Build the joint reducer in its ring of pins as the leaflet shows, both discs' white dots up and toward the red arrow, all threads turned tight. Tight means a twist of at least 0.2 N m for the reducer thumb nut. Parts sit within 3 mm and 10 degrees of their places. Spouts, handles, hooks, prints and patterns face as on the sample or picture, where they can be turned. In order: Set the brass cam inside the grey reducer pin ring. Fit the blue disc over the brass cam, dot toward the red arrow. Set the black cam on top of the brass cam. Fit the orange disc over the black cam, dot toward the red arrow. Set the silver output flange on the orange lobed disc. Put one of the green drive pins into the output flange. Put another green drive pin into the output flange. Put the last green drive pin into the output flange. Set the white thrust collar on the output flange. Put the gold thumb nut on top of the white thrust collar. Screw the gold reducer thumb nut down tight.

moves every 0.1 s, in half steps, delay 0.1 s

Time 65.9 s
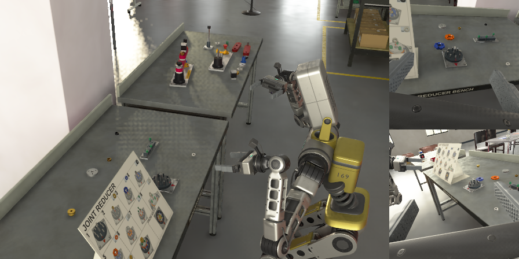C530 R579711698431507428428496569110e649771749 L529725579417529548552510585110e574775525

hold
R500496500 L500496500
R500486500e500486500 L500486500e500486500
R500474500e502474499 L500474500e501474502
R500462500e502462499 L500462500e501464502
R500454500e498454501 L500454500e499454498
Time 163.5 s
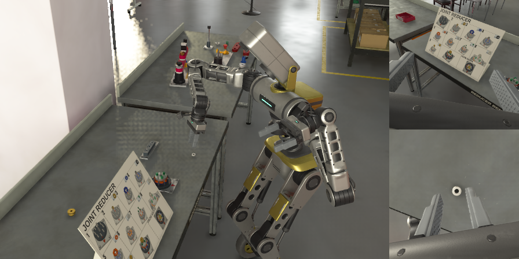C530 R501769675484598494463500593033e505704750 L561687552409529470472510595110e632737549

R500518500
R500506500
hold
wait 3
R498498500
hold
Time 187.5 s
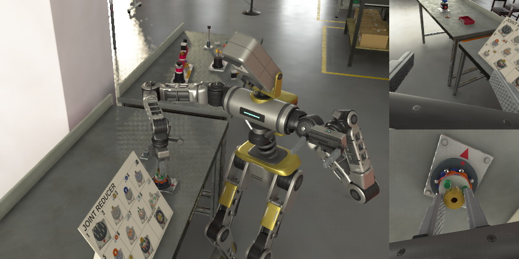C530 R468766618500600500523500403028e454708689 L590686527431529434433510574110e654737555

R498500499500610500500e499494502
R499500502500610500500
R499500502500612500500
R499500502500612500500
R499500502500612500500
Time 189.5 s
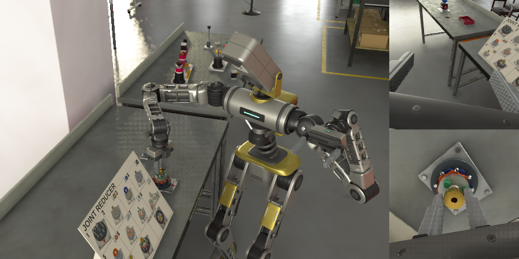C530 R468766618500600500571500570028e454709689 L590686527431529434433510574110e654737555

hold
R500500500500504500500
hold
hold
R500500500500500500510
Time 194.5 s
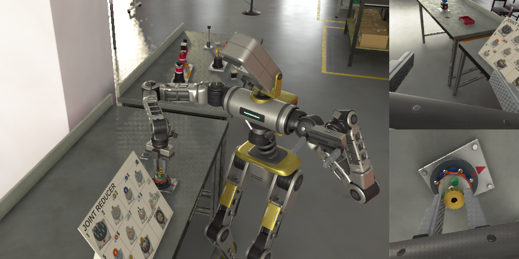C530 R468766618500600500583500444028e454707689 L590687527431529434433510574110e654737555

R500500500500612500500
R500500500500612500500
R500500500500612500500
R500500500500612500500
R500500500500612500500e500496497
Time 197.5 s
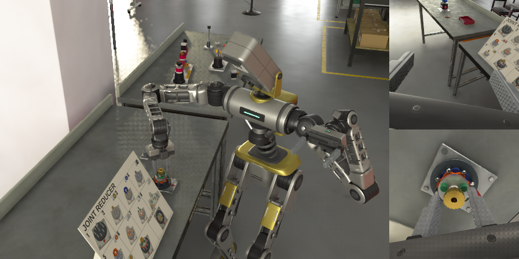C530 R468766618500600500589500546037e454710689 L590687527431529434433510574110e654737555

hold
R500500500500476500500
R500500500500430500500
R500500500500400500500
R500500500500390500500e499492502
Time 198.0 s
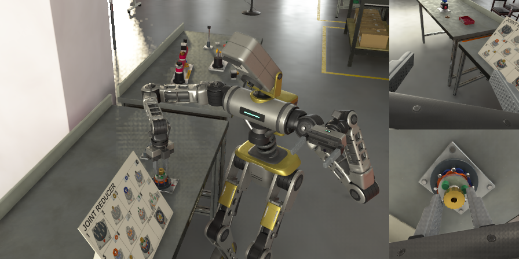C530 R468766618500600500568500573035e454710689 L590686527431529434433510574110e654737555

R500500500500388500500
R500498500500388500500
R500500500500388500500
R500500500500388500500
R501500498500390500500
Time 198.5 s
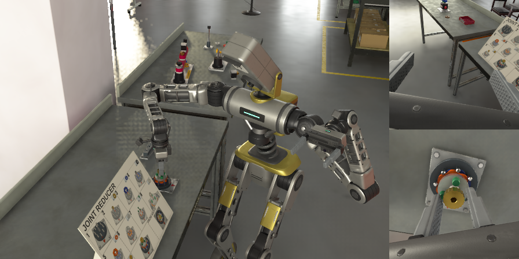C530 R468766618500600501471500596035e454709689 L590686527431529434433510574110e654737555

R501500498500390500500e499494502
R500500500500388500500
R499500502500388500500
R500500500500388500500
R500500500500388500500
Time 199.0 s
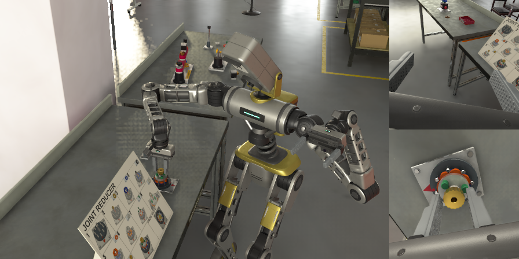C530 R468766618500600500403500523035e454709689 L590686527431529434433510574110e654737555

R500500500500388500500e499494504
R500500500500390500500
R500500500500390500500
R500500500500388500500
R500500500500388500500
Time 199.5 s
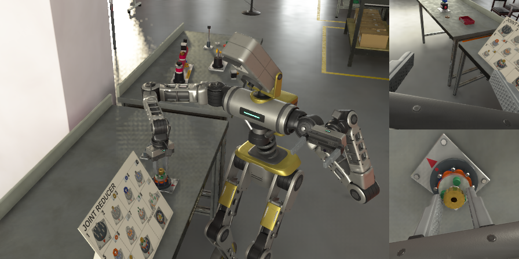C530 R468766618500600500431500428035e454708689 L590686527431529434433510574110e654737555

R500500500500388500500e500496500
R500500500500388500500
R500500500500390500500
R500500500500390500500
R500500500500388500500e500496497
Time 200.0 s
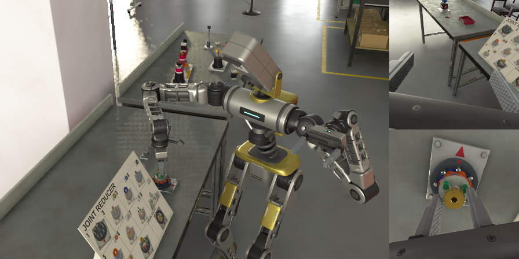C530 R468766618500600500528500404035e454708689 L590687527431529434433510574110e654737555

R500500500500388500500
R500500500500388500500
R500500500500388500500
R500500500500388500500e500494497
R500500500500414500500
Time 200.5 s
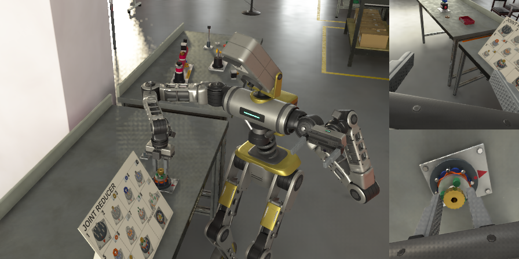C530 R468766618501600500597499476035e454708689 L590686527431529434433510574110e654737555

R500500500499458502500
R500500500
hold
R500500500500502500487
hold
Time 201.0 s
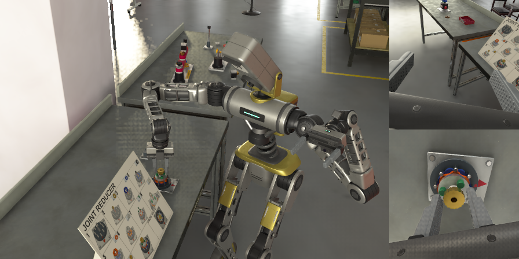C530 R468766618500600500600500505035e454707689 L590687527431529434433510574110e654737555

hold
R500500500
R500500500500524500500
R500500500500568500500
R500500500500600500500
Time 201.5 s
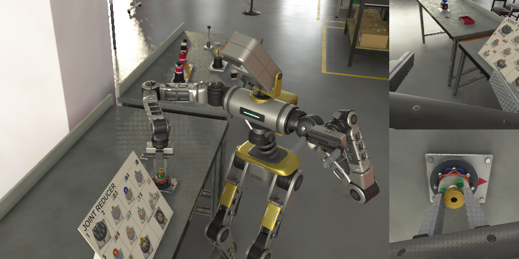C530 R468766618500600500600500491028e454707689 L590687527431529434433510574110e654737555

R500500500501610498500
R500500500501612498500e500500497
R500500500500612500500
R500500500500612500500
R500500500500612500500
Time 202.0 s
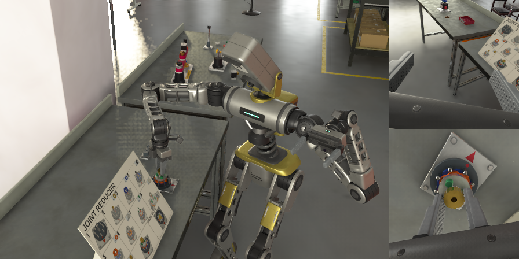C530 R468766618500600500543500410028e454708689 L590687527431529434433510574110e654737555

R500500500500612500500e500496497
R500500500500612500500
R500500500500610500500
R500500500500610500500
R500500500500612500500
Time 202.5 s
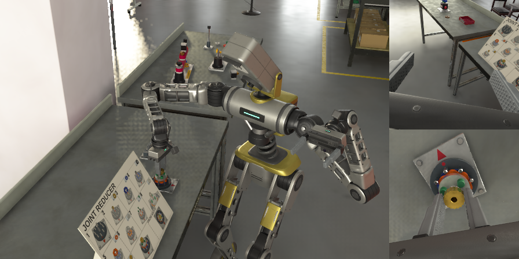C530 R468766618500600500444500417028e454708689 L590686527431529434433510574110e654737555

R500500500500612500500
R500500500500612500500e499496504
R500500500500612500500
R500500500500612500500
R500500500500612500500
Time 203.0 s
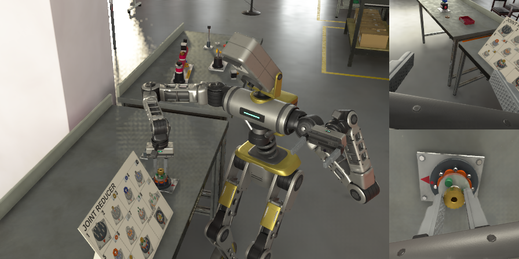C530 R468766618500600500400500507028e454708689 L590686527431529434433510574110e654737555

R500500500500612500500
R500500500500610500500
R500500500500610500500e500500500
R500500500500612500500
R500500500500612500500
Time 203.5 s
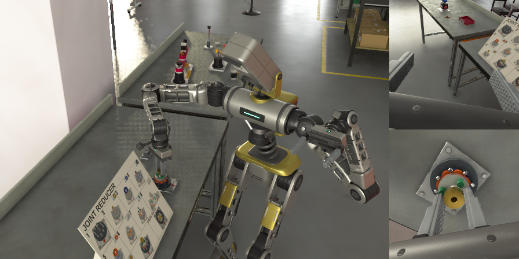C530 R468766618500600500456500590028e454709689 L590686527431529434433510574110e654737555

R500500500500612500500
R500500500500612500500e500498500
R500500500500612500500
R500500500500612500500
R500500500500612500500
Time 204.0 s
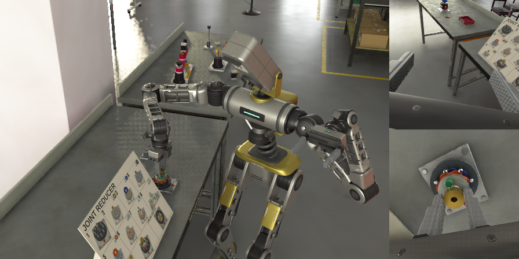C530 R468766618500600500556500583028e454710689 L590687527431529434433510574110e654737555

R500500500500586500500
R500500500500542500500
hold
hold
R500500500500500500510
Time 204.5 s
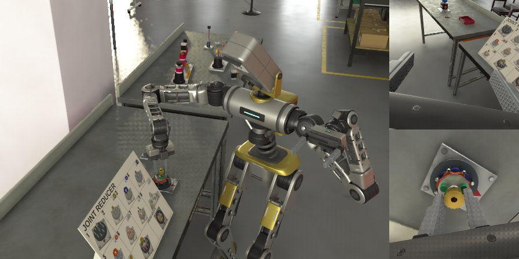C530 R468766618500600500589500546028e454711689 L590687527431529434433510574110e654737555

R500500500500500500508
hold
hold
R500500500500492500500
R500500500500452500500e499494502
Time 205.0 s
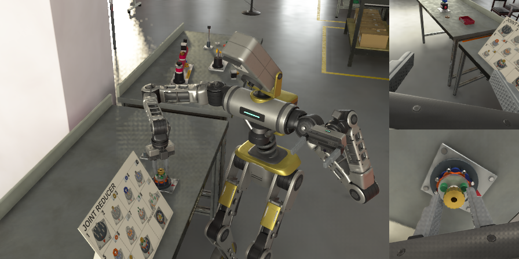C530 R468766618500600500588500547036e454711689 L590686527431529434433510574110e654737555

R500500500500412500500
R500500500500394500500
R500500500500390500500
R500500500500388500500
R500500500500388500500e499490502
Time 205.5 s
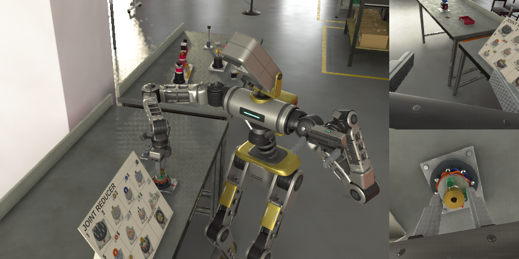C530 R468766618500600500523500597036e454710689 L590686527431529434433510574110e654737555

R500500500500388500500
R500500500500388500500
R500500500500388500500
R500500500500388500500
R500500500500388500500
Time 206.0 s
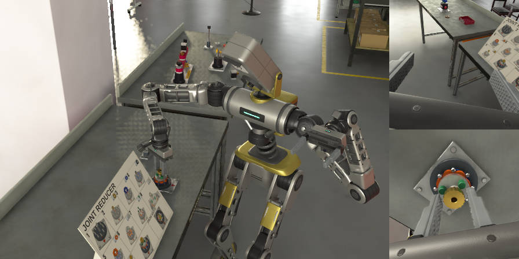C530 R468766618500600501427500569036e454709689 L590686527431529434433510574110e654737555

R500500500500388500500
R500500500498390499500e500492500
R500500500498390499500
R500500500499388502500
R500500500499388502500
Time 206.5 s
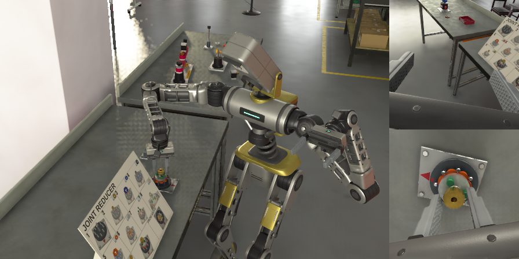C530 R468766618500600500404500472036e454708689 L590687527431529434433510574110e654737555

R500500500500388500500
R500500500500388500500
R500500500500388500500e500494497
R500500500500390500500
R500500500500390500500
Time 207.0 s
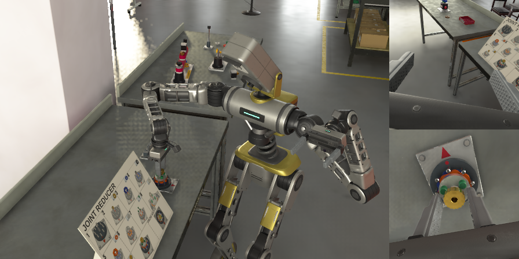C530 R468766618500600500477500403036e454708689 L590686527431529434433510574110e654737555

R500500500500388500500
R500500500500388500500
R500500500500388500500e500494497
R500500500499388502500
R500500500499388502500
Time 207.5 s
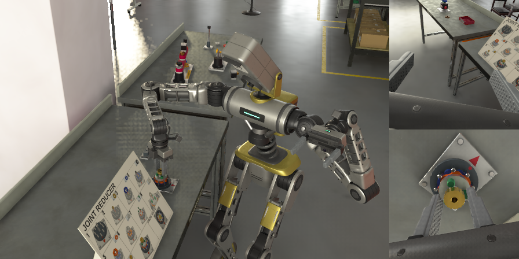C530 R468766618501600500572500431036e454707689 L590686527431529434433510574110e654737555

R500500500500390500500
R500500500500398500500
R500500500500434500500
hold
hold
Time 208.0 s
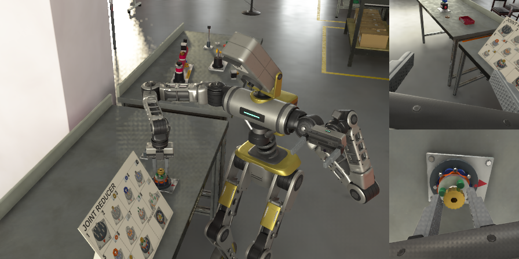C530 R468766618501600500600499505036e454707689 L590686527431529434433510574110e654737555

R500500500500500500486
hold
hold
hold
R500500500500508500500
R500500500500548500500
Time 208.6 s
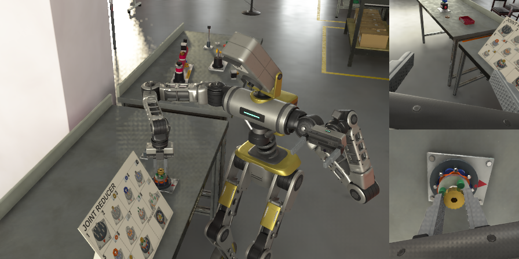C530 R468766618501600500600499505028e454707689 L590686527431529434433510574110e654737555

R500500500500588500500e500494497
R500500500500606500500
R500500500500610500500
R500500500500612500500
R500500500500612500500
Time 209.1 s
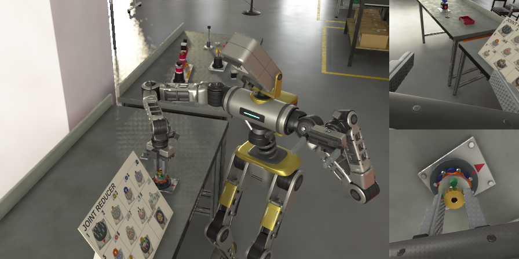C530 R468766618500600500576500436028e454707689 L590686527431529434433510574110e654737555

R500500500500612500500
R500500500501612498500
R500500500501612498500e500498497
R500500500500612500500
R500500500500612500500
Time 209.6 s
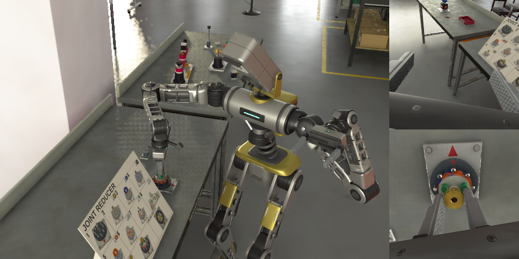C530 R468767618500600500482500402028e454708689 L590686527431529434433510574110e654737555

R500500500500612500500
R500500500500610500500
R500500500500610500500e500496497
R500500500500612500500
R500500500500612500500
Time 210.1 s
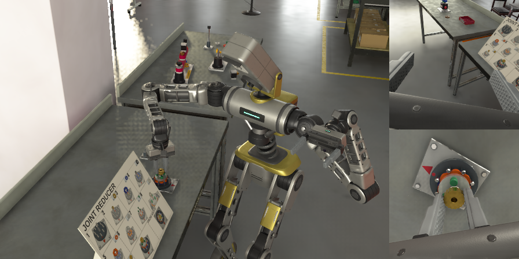C530 R468767618500600500406500465028e454708689 L590686527431529434433510574110e654737555

R500500500498612499500
R500500500498612499500
R500500500500612500500
R500500500498612499500e500494500
R500500500498612499500
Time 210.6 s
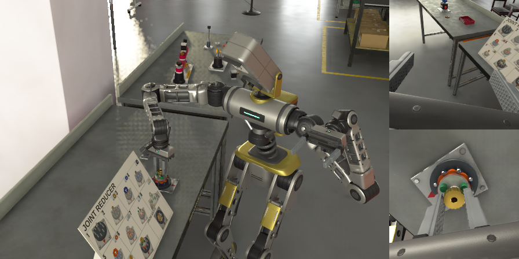C530 R468767618500600500423500564028e454710689 L590686527431529434433510574110e654737555

R500500500498612499500
R500500500498610499500
R500500500498610499500
R500500500498612499500
R500500500498612499500
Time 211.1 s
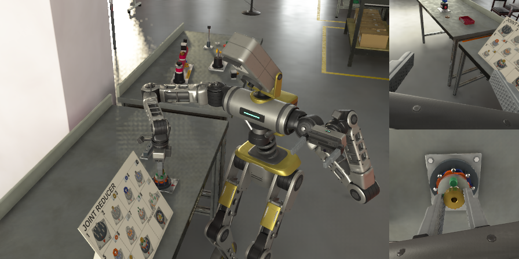C530 R468767618500600501517500599028e454710689 L590686527431529434433510574110e654737555

R500500500498612499500e500496503
R500500500498604499500
R500500500500566500500
hold
hold
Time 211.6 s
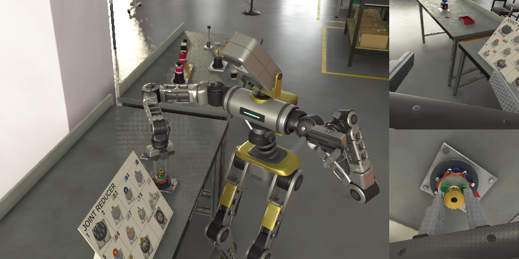C530 R468767618500600500588500548028e454710689 L590686527431529434433510574110e654737555

R500500500500500500500
R500500500500500500510
R500500500500500500508
hold
hold
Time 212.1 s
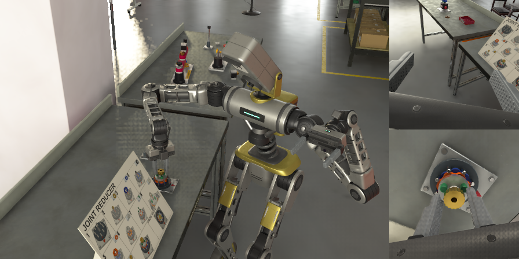C530 R468767618500600500589500546036e454710689 L590687527431529434433510574110e654737555

R500500500500492500500
R500500500500454500500
R500500500500412500500
R500500500500392500500
R500500500500388500500
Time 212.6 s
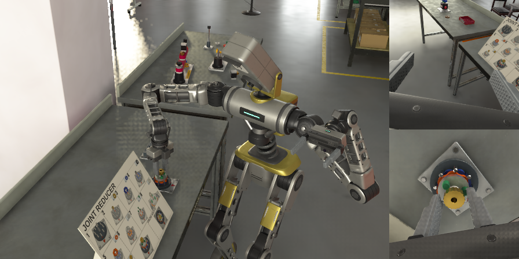C530 R468767618500600500560500580036e454710689 L590686527431529434433510574110e654737555

R500500500500388500500
R500500500499390502500e500494500
R500500500499390502500
R500500500500388500500
R500500500500388500500
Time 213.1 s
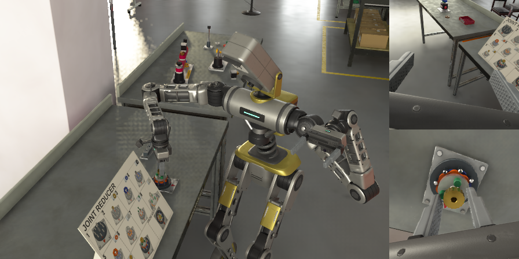C530 R468767618500600500462500592036e454709689 L590686527431529434433510574110e654737555

R500500500500388500500
R500500500500388500500e500494497
R500500500500388500500
R500500500500390500500
R500500500500390500500
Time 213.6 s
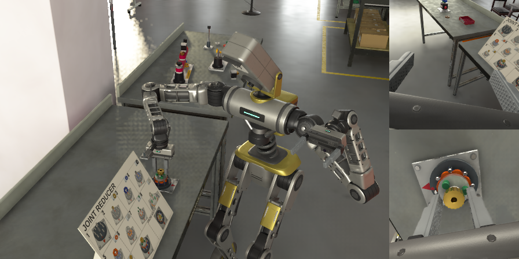C530 R468767618500600500401500513036e454709689 L590686527431529434433510574110e654737555

R500500500500388500500
R500500500500388500500e499490502
R500500500500388500500
R500500500500388500500
R500500500500388500500
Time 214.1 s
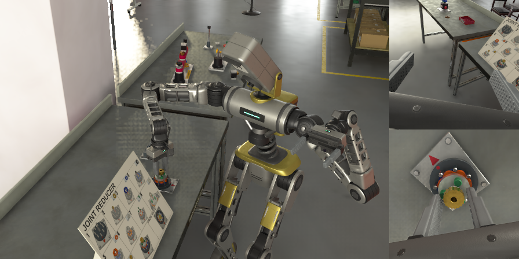C530 R468767618500600500439500421036e454708689 L590687527431529434433510574110e654737555

R500500500500388500500
R500500500500390500500
R500500500500390500500
R500500500500388500500
R500500500500388500500e499490502
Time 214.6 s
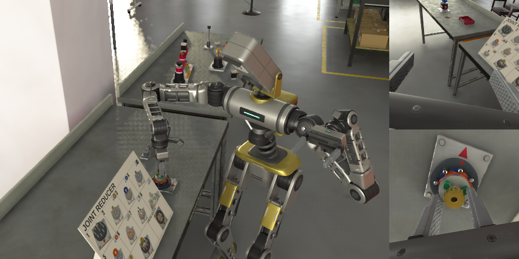C530 R468767618500600500538500407036e454708689 L590686527431529434433510574110e654737555

R500500500500388500500
R500500500500388500500
R500500500500388500500
R500500500500396500500
R500500500500436500500
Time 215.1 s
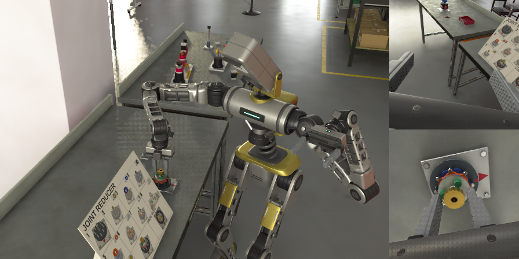C530 R468767618500600500599500486036e454707689 L590686527431529434433510574110e654737555

R500500500500478500500
hold
R500500500500500500486
hold
hold
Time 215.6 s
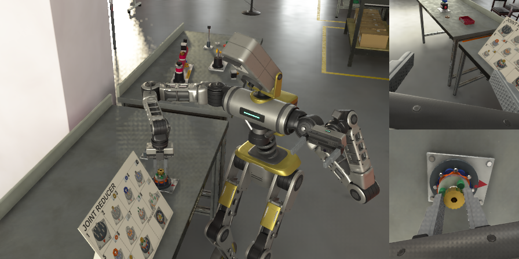C530 R468767618500600500600500505028e454707689 L590686527431529434433510574110e654737555

hold
R500500500500508500500
R500500500500544500500
R500500500500582500500
R500500500500600500500e500498500
R500500500500604500500
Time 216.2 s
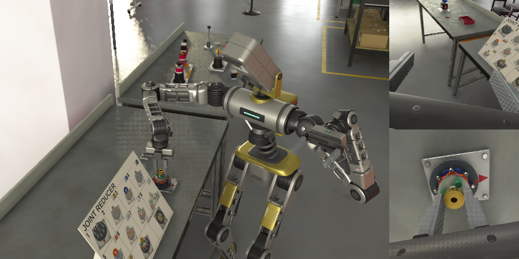C530 R468767618500600500596500474028e454708689 L590686527431529434433510574110e654737555

R500500500500604500500
R500500500500604500500
R500500500500604500500
R500500500500604500500e500496497
R500500500500604500500
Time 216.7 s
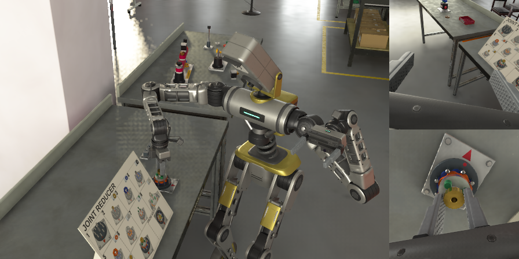C530 R468767618500600500532500405028e454708689 L590687527431529434433510574110e654737555

R500500500500604500500
R500500500500604500500
R500500500500604500500
R500500500500604500500
R500500500500604500500e500498500
